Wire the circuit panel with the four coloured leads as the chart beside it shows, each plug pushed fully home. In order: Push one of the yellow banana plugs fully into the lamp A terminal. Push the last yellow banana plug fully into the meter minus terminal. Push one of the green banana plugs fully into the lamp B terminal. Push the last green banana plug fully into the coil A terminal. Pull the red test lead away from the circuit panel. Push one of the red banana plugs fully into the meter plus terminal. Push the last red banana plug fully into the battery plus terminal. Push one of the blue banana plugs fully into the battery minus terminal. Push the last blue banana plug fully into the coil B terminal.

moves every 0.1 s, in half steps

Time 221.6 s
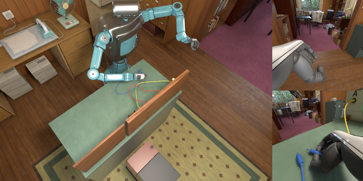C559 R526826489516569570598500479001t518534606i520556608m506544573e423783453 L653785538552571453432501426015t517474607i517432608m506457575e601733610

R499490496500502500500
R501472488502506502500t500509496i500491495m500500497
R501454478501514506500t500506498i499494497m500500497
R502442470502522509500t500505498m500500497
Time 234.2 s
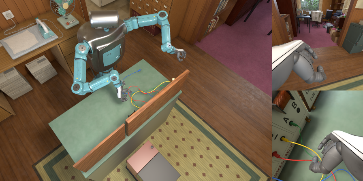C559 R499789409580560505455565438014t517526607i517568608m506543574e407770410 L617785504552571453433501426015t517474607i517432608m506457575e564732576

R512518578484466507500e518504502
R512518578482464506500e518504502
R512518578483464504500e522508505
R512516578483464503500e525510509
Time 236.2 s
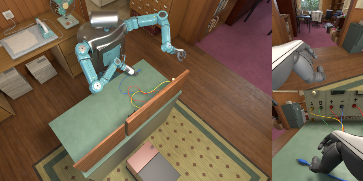C559 R512814489554570547563504423014t517526607i517568608m506543574e433784424 L617785504552571453433501426015t517474607i517432608m506457575e564732576

R508530520497484495500e497510503
R502516509498492498500e498504502
R502506502
hold
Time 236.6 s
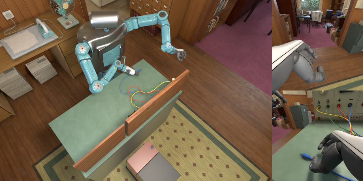C559 R513818492552570550569500428014t517526607i517568608m506543574e432785424 L617785504552571453433501426015t517474607i517432608m506457575e564732576

hold
hold
hold
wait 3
R509502508
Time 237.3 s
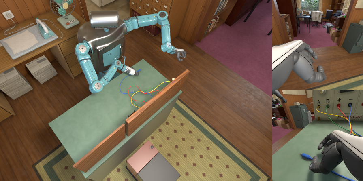C559 R513818492552569550569501428014t517526607i517568608m506543574e432785424 L617785504552571453433501426015t517474607i517432608m506457575e564732576

R517508516
R527518526
R532524531
R526528524e523514527
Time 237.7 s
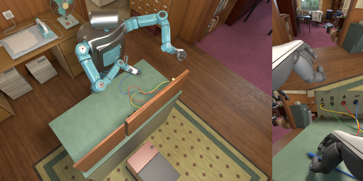C559 R519822497552569550569501428014t517526607i517568608m506543574e437789429 L617785504552571453433501426015t517474607i517432608m506457575e564732576

R514528513e511510517
R505522503e502508509
R502512500e499506504
Re498502502
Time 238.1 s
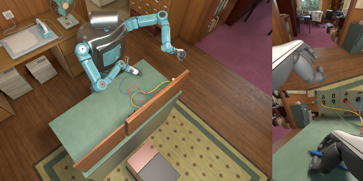C559 R520825498552569550569500428014t517526606i517567607m506543574e438790432 L617785504552571453433501426015t517474607i517432608m506457575e564732576

hold
R500506500
Rt500499500
Rt500502500i500498500
Rt500505500i500496500
hold
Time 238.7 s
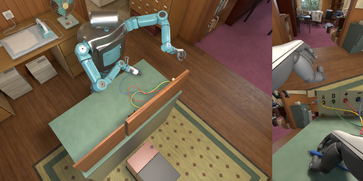C559 R520825498552569550569500428010t518529606i518565607m506543574e438790432 L617785504552571453433501426015t517474607i517432608m506457575e564732576

Ri500496501
Ri501496501
Rt500502500i501496501
Rt500502500i501495500
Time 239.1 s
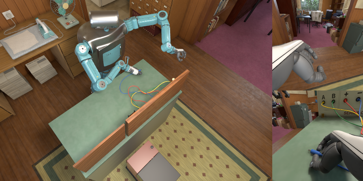C559 R520826498552569550569500428005t518532606i519561608m506543574e438790432 L617785504552571453433501426015t517474607i517432608m506457575e564732576

Rt500503500i500495500
Rt499503500i500495500
Rt499499500i499500500
Rt500503498i501497498m500500499
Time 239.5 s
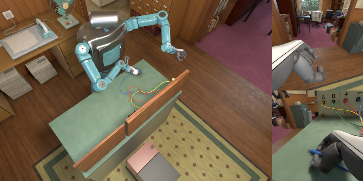C559 R520825498552569550569500428003t518533607i518558608m506543574e438790432 L617785504552571453433501426015t517474607i517432608m506457575e564732576

Rt500507496i501493496m500500497
Rt501510495i502491495m500500497
R496500499t501510495i502490495m500500497
R495492495m500500497
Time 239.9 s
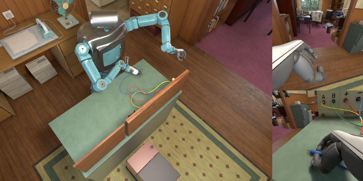C559 R520826498552570550569501428001t518535605i520557608m506544571e438790432 L617785504552571453433501426015t517474607i517432608m506457575e564732576

R491474484502506502500i501490495m500500497
R486454468503510503500t500507497i500492496m500500497e493476476
R480440449507516506500t500504499i499495498m500500497e487466465
R478432430510522510500m500500497e480464461
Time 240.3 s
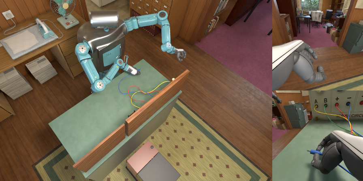C559 R517815490554570548562506422001t518535606i519557608m506544567e436786427 L617785504552571453433501426015t517474607i517432608m506457575e564732576

R476434419512528511500t501505498i501494497m500500497e471464461
R476438413512532511500t501506497i502493496m500500497e469464463
R476444409514534511500t501507497i502492496e465464464
R477450407516534512500t501508496i501491495m500501498e460466467
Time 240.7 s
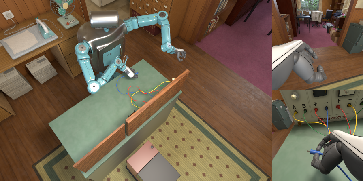C559 R512802471559570541541518411001t518535606i520557608m506544564e429778419 L617785504552571453433501426015t517474607i517432608m506457575e564732576

R477454407516534510500t501509496i501490494e456468468
R475460407517534508500t501508496i501491495e453470472
R476466403519534506500t501505498i501494497e448472475
R474472400519534506500t501504498i501495497e445476480
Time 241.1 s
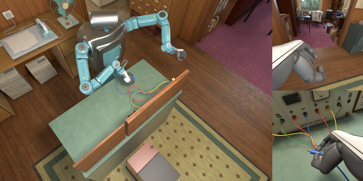C559 R506794450565568535517533407001t518535606i518557608m506545563e419772412 L617785504552571453433501426015t517474607i517432608m506457575e564732576

R472478400517536506500e445478482
R472482400518536504500e446480486
R472486400518534502500e443482490
R473490398518534500500e444484492
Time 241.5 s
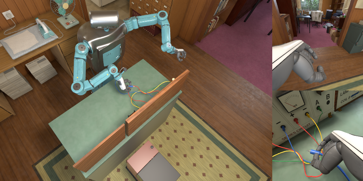C559 R501790428571565527492545411001t518535606i518557608m506545563e407767409 L617785504552571453433501426015t517474607i517432608m506457575e564732576

R473494398518534500500e448486495
R471498396519534498500t500505498i501494497
R472502394519536496500
R472506394519536496500t500506497i501493496
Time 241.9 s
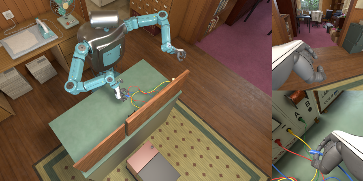C559 R495790405578560517472558424001t517535606i518557608m506545563e396765409 L617785504552571453433501426015t517474607i517432608m506457575e564732576

R476508393517534496500t501507497i502492496
R480510393516534493500t501508496i502491495
R484514394516534491500t501509496i502490495e492496500
R491518398516534491500t502510495i502489494
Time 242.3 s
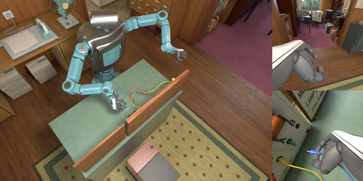C559 R491792382584555504458569441001t517535606i519557608m506545563e392765409 L617785504552571453433501426015t517474607i517432608m506457575e564732576

R500522404512530490500
R510526416510526492500
R516526434508520493500
R520522453505514495500
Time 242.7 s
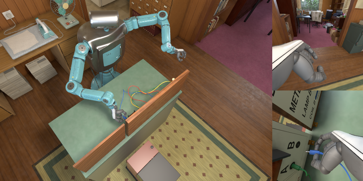C559 R493797365587550494453576454001t517535606i525556609m506545563e398767409 L617785504552571453433501426015t517474607i517432608m506457575e564732576

R516516473503508497500
R511508486500504498500t503509496i496491494
Rt502506497i495494495
Rt502505498i496495497
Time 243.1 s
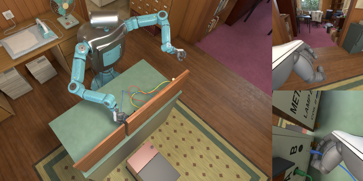C559 R495799362587549492453577456001t518534606i519556608m506545563e401768409 L617785504552571453433501426015t517474607i517432608m506457575e564732576

Rt502505498
R500500500i501495498
hold
hold
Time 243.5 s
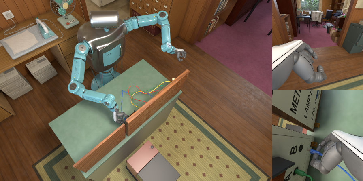C559 R495799362587549492453577456001t519534606i518557609m506545563e402768409 L617785504552571453433501426015t517474607i517432608m506457575e564732576

R503500497498498498500
R508500491497496497500
R514502484497496497500
R516500481497498497500
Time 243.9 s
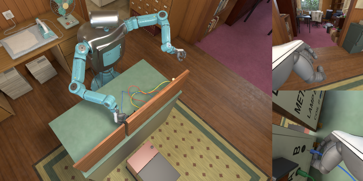C559 R497799360588547493455576454001t519534606i518557609m506545563e403768409 L617785504552571453433501426015t517474607i517432608m506457575e564732576

R514500483
R513500486
R510500492
R505500495
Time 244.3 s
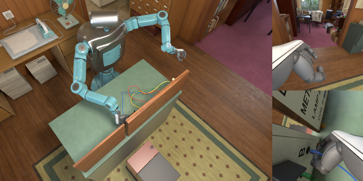C559 R499799357588547493456576453001t519534606i518557609m506545563e406768409 L617785504552571453433501426015t517474607i517432608m506457575e564732576

hold
Rt500506497i501494496
Rt500507497i501493496
Rt501508496i502492495
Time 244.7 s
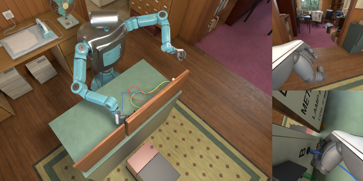C559 R500799357588547493456576453001t518535606i518557608m506545563e407768409 L617785504552571453433501426015t517474607i517432608m506457575e564732576

Rt501507497i502493496
R502500498t501511495i502489494
R505500497t501514493i502487491
R507500495502500500500t502516492i503485490
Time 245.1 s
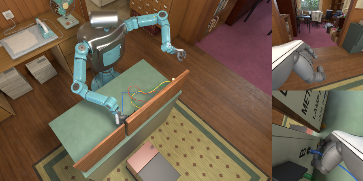C559 R500799357588547493456576453001t518535606i518557608m506545563e407768409 L617785504552571453433501426015t517474607i517432608m506457575e564732576

R509500494502502502500t503517491i504483489
R512496492503504503500t503519489i504481487
R512496492503504503500
R512498490503504503500
